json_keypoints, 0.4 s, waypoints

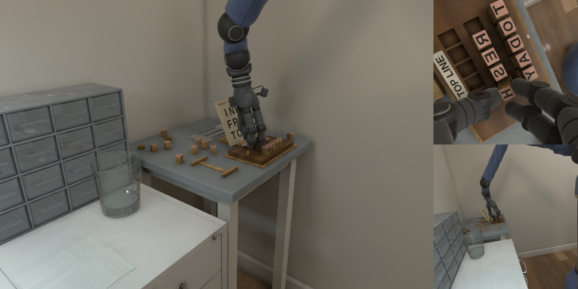R -5 -930 53, -13 17 -98, 2 99 17, 6, tips 0 -16 177, 15 15 178, -15 10 177. Base. Camera 445 -89 409, -34 -87 -36, -93 37 -1
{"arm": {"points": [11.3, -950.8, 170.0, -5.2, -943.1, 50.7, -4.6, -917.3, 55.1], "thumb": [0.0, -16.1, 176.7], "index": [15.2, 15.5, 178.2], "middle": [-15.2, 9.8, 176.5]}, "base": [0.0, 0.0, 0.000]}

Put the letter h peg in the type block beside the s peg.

{"arm": {"points": [9.0, -951.5, 169.8, -3.2, -940.5, 50.5, -2.8, -920.8, 53.9], "thumb": [0.0, -10.4, 174.2], "index": [15.2, 6.5, 175.3], "middle": [-15.2, 9.7, 175.8]}}
